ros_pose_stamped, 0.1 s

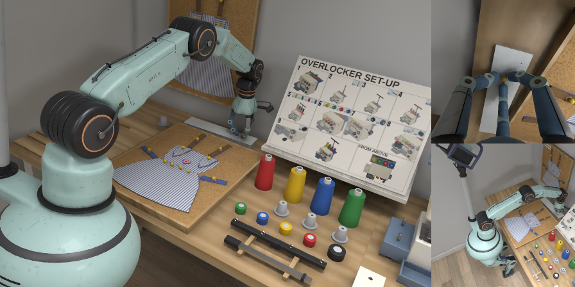R 644 -79 14, 3 -1 -100, -97 25 -3, 18, tips 0 -17 147, 15 9 146, -15 9 147. Base. Camera -525 -574 668, 78 40 -49, 50 -86 9
pose: {position: {x: 0.6442, y: -0.0791, z: 0.0138}, orientation: {x: -0.613, y: 0.790, z: -0.014, w: 0.008}}
gripper: {position: 0.0180}
thumb: {thumb_x: 0.0000, thumb_y: -0.0166, thumb_z: 0.1470}
index: {index_x: 0.0146, index_y: 0.0090, index_z: 0.1463}
middle: {middle_x: -0.0148, middle_y: 0.0088, middle_z: 0.1469}
base: {forward: 0.0000, left: 0.0000, turn_left: 0.000}

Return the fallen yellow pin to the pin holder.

pose: {position: {x: 0.6442, y: -0.0790, z: 0.0111}, orientation: {x: -0.613, y: 0.790, z: -0.014, w: 0.008}}
index: {index_x: 0.0151, index_y: 0.0092, index_z: 0.1461}
middle: {middle_x: -0.0152, middle_y: 0.0085, middle_z: 0.1467}
base: {forward: 0.0001, left: 0.0000, turn_left: 0.000}
